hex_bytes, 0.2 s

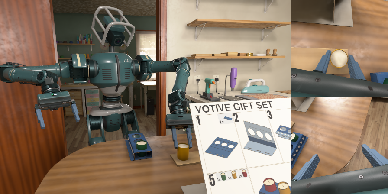R -319 205 627, 44 74 -51, -76 0 -65, 110. L 138 301 619, 1 75 -67, -100 0 -2, 43. Base. Camera 362, 0 18 98, 100 1 0

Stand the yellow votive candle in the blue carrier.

8008008008008008000008548017A2800800800A77800800800
